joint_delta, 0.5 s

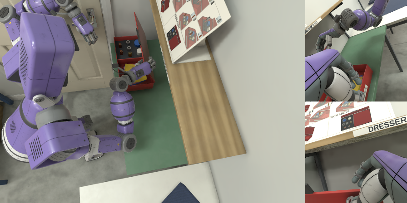R joints 68 14 -53 120 -12 -72 97, 552 89 273, 55 66 -52, 83 -37 41, 29, tips 15 25 125, 21 69 125, 4 68 125, -13 69 122. L joints 149 105 -101 125 -56 81 137, 315 312 272, 4 -8 -100, -37 92 -9, 13, tips 15 -33 125, 21 -60 126, 4 -61 125, -13 -61 121. Torso joints 422. Base. Camera 259 -389 1113, 24 28 -93, 89 -43 11

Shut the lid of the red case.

R502496495498496496495498t500502499i500500500m500500500r500501500 L500500500500500500500501t500500500i500500500m500501501r500501500 B500500500
